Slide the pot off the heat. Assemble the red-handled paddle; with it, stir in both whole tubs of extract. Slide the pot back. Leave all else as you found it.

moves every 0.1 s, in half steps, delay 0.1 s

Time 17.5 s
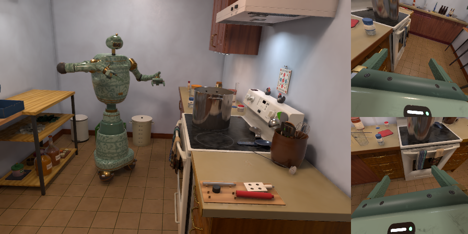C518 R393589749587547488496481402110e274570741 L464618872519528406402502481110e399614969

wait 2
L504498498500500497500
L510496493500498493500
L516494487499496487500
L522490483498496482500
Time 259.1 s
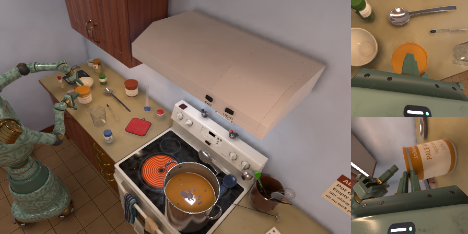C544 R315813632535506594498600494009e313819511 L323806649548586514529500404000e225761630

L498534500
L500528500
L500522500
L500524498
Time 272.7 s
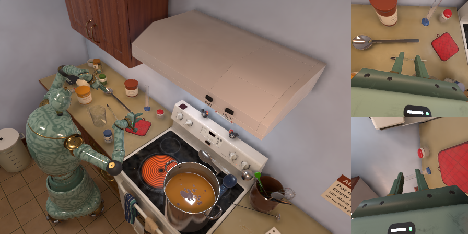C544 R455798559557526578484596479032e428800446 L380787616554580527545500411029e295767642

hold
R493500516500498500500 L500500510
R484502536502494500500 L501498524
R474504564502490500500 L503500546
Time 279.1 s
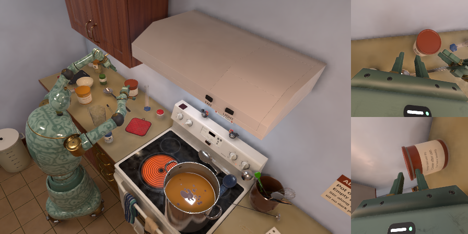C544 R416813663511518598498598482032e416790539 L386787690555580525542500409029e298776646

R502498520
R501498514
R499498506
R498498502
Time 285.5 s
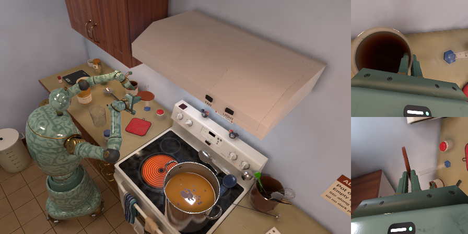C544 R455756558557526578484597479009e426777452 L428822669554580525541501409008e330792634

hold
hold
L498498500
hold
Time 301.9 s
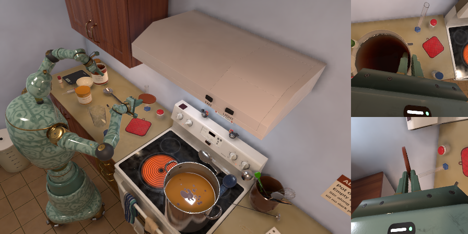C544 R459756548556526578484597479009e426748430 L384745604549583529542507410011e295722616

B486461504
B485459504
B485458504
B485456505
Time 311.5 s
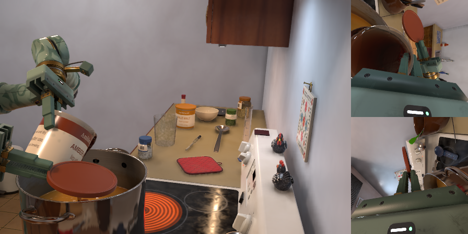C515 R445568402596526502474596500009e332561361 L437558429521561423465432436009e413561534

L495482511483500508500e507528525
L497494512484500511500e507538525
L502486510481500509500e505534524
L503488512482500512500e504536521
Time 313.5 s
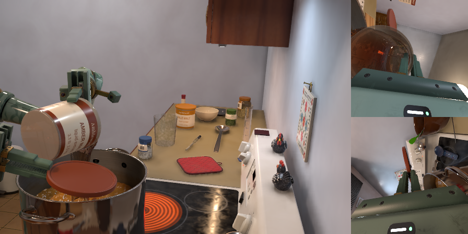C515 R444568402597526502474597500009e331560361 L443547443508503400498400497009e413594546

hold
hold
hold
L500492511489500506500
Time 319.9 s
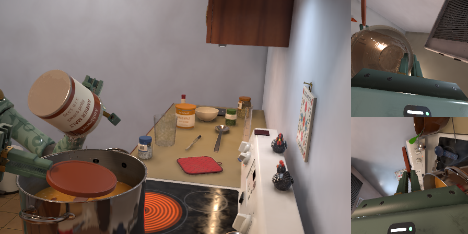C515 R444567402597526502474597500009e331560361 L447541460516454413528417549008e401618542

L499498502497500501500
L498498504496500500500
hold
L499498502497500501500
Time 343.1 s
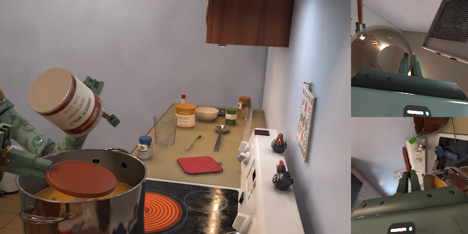C515 R444567402597526502474597500009e331560361 L447541461516452414528418550008e401619542

L496502489509500495500e504496506
L498502490511500494500e506492511
L498502490511500494500e506492511
L495502491509500495500e504496511
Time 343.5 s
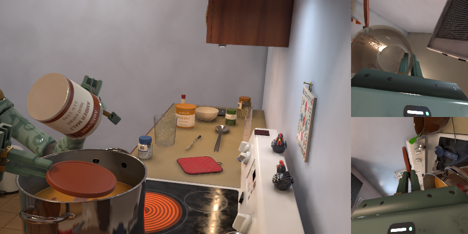C515 R444567402597526502474597500009e331560361 L447542458514458410525414544008e402616543

L497500492506500496500e503498508
L498500495506500496500e503498508
L498500495505500498500e501498507
L497498497503500497500e499500506
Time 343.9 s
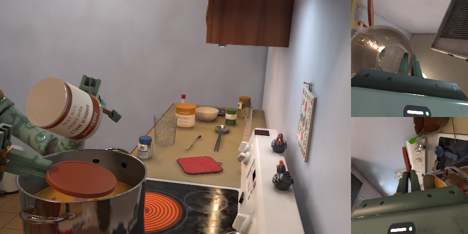C515 R444568402597526502474597500009e331560361 L446543456513463408522411539008e404615544

L497498497503500497500e498502506
Le498502506
Le498504506
Le497508503
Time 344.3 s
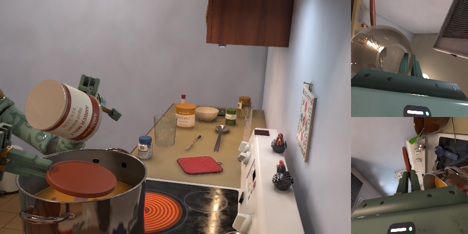C515 R444567402597526502474597500009e331560361 L446543456513465407520410537008e404614544

L499498502499502502500e495508502
L499498502497502501500e495510502
L500496504495500502500e493512501
L502496505e491514500
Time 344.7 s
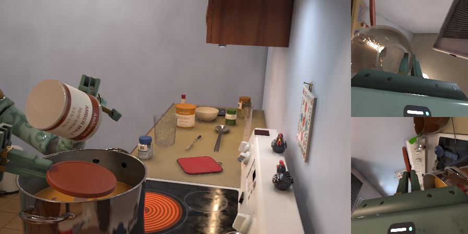C515 R444568402597526502474597500009e331560361 L446543456513463408522411539008e404614544

L499496506495500502500e489514500
L499496506494500504500e487516499
L500496509491500505500e487516499
L502496510491500505500e487518499
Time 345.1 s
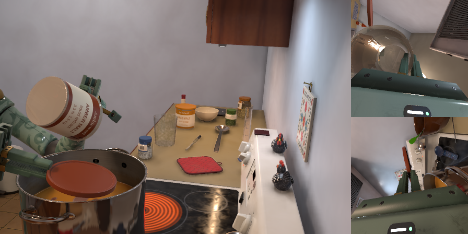C515 R444567402597526502474597500009e331560361 L446542457514460410524413542008e402616543

L502494510491500505500e487518494
L502494510491500507500e485518494
L500494509491502507500e485516495
L500494509491502505500e486516496
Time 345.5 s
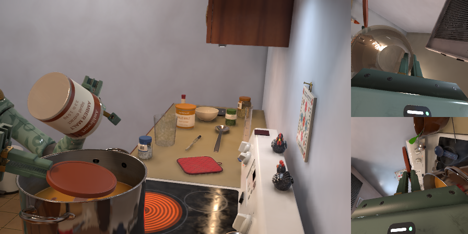C515 R444567402597526502474597500009e331560361 L447541460516454413528417549008e400619541

L500496509492500503500e488516497
L501496507493500501500e488514497
L500496504495500502500e490510498
L500496504497500503500e491510500
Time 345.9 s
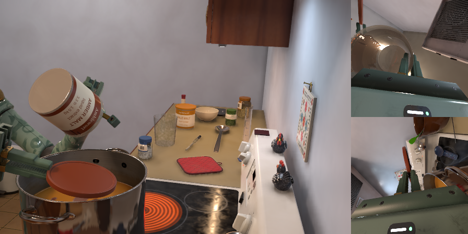C515 R444567402597526502474597500009e331560361 L447541461517450415529421553008e399620540

L500496504497500503500e491510500
Le493508501
Le495508502
Le495506502
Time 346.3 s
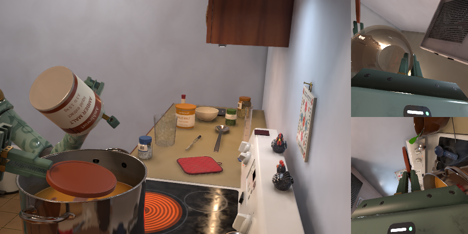C515 R444567402597526502474597500009e331560361 L447540462518448416531422555008e398621540

Le495506502
Le495506502
Le495506502
Le495506502
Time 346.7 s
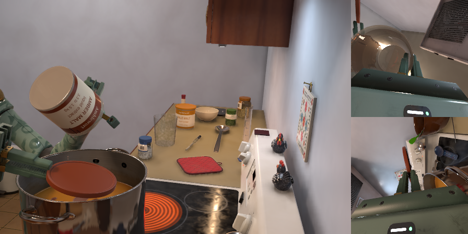C515 R444567402597526502474597500009e331560361 L447541462518448416531422555008e398621540

Le495506502
Le495506502
L498492499505500498500
L499494497503500497500
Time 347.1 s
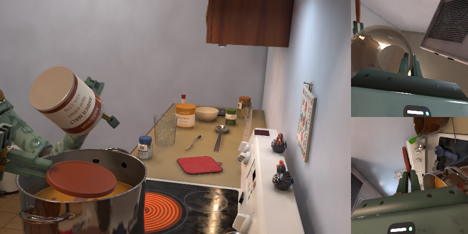C515 R444567402597526502474597500009e331560361 L447540462518449416531422554008e399620541

hold
L497502497
L497502497503500499500
L497502497505500498500
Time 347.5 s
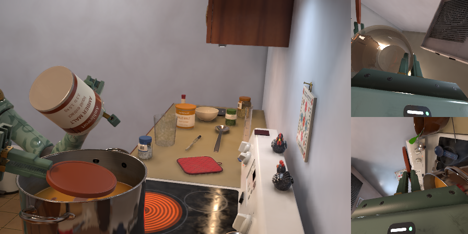C515 R444567402597526502474597500009e331560361 L447540461517450415530421553008e399620540

L496502494506500496500
L497502492507500494500
L497502492509500495500
L497502492509500495500
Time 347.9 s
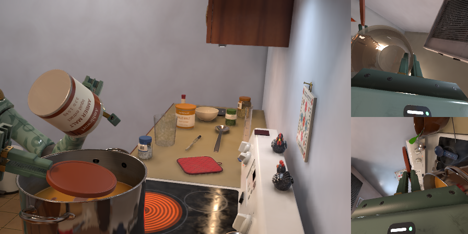C515 R444567402597526502474597500009e331560361 L447541459515454413527417549008e401618542

L495502491509500495500
L496504489509500495500
L497502492509500495500
L496500494506500496500
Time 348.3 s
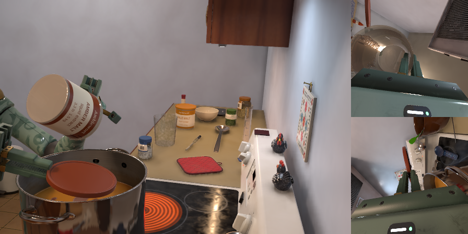C515 R444567402597526502474597500009e331560361 L446542457514460410524413543008e403615543

L498500495506500496500
L498502495505500498500
L497500497504500500500
L496498498503500499500
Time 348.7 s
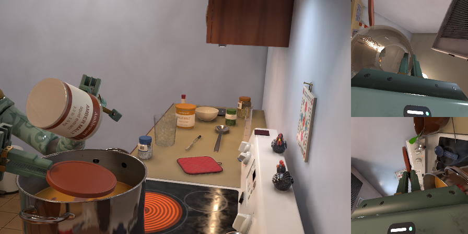C515 R444568402597526502474597500009e331560361 L446543456513464408522410538008e404614544

hold
hold
hold
L499500502
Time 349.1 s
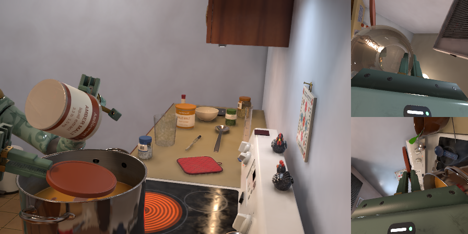C515 R444567402597526502474597500009e331560361 L446542456513465407521410537008e404614544

L501498503497500501500
L500496504495500502500
L499498506495500502500
L499496506495500502500
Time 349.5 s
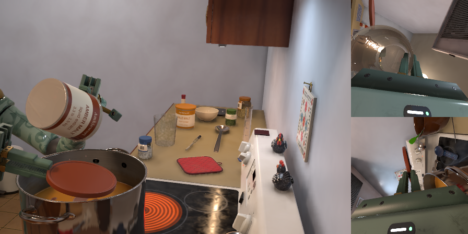C515 R444567402597526502474597500009e331560361 L446542457513462408522411540008e404615544

L499496506492500503500
L500496509491500505500
L502496510491500505500
L502494512489500504500
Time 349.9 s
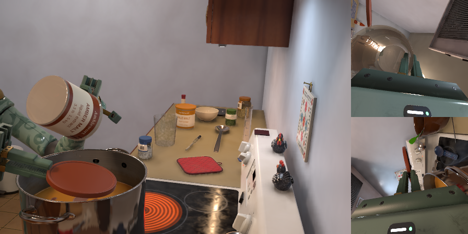C515 R444567402597526502474597500009e331560361 L447542458514458410525414544008e402617543

L502494512489500506500
L500496511489500506500
L502494512489500506500
L503494512489500506500
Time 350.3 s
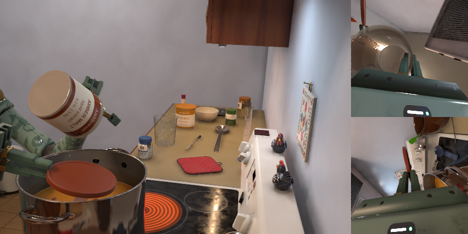C515 R444567402597526502474597500009e331560361 L447541460516452414528419551008e400620541

L502496512491500507500
L502494512489500506500
L502494512489500506500
L502496512489500506500
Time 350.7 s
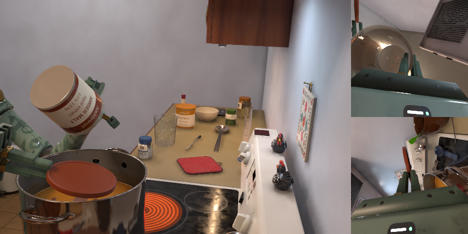C515 R444567402597526502474597500009e331560361 L448540463519446418532425557008e397622539

L500496511491500505500
L500496509494500504500
L499496506495500502500
hold
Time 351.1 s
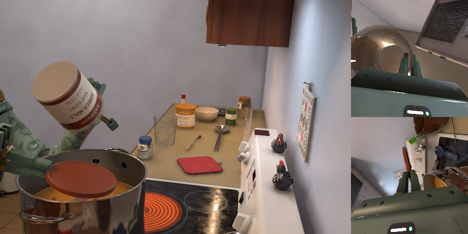C515 R444567402597526502474597500009e331560361 L448539465521442421535429562008e395624538

hold
hold
L500498500
hold
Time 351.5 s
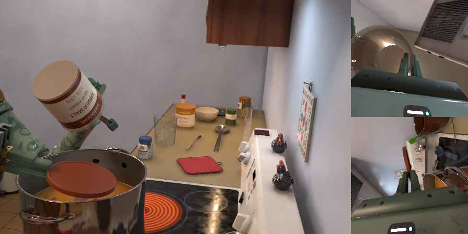C515 R444567402597526502474597500009e331560361 L448539465521441422535430562008e395624537

hold
hold
hold
hold
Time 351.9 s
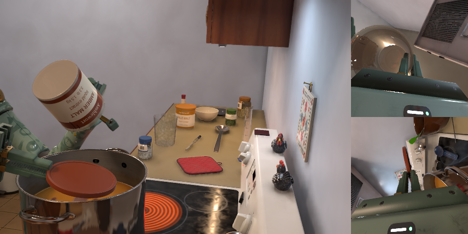C515 R444567402597526502474597500009e331560361 L448539465520441422535430562008e396623537

hold
hold
L496502494505500498500
L494504484514500493500
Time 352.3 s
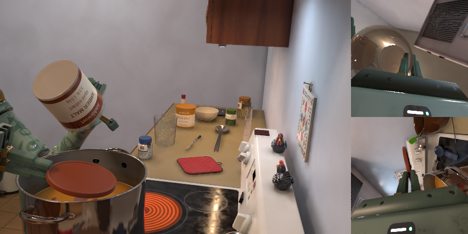C515 R444567402597526502474597500009e331560361 L448539465520441422534429562008e396623538

L490508472526500485500
L489512460537500479500
L489514456543500475500
L488516451549500473500
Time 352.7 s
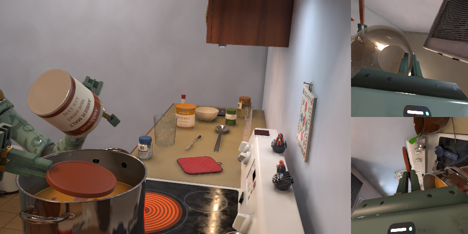C515 R444567402597526502474597500009e331560361 L446542457514459410524413544008e404614544

L486516451549500473500
L486516451548500475500
L488516451548500475500
L486518452547500472500
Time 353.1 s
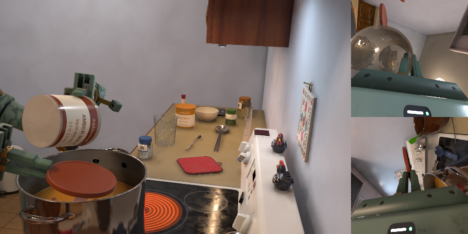C515 R444567402597526502474597500009e331560361 L444546445508497400502400504008e412596547

L482522455547500472500
L481524459548500475500
L481524463548500475500
L479526467547500472500
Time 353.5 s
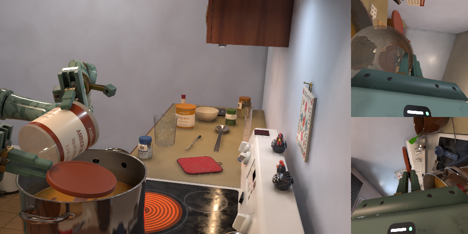C515 R444567402597526502474597500009e331560361 L440551436510527404485405472008e415577543

L480522472547500472500
L484516478548500475500
L487510484548500475500
L492504494546500474500
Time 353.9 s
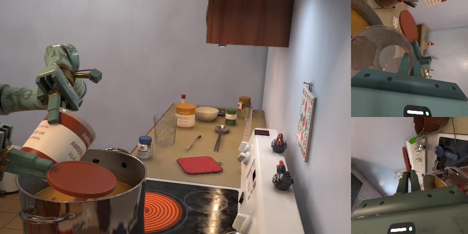C515 R444567402597526502474597500009e331560361 L437556430519557420467427440008e412558535

L495500515542498474500
L499498537537498479500
L503498558533500484500e498472521
Re498502499 L506498577529500484500e502482545
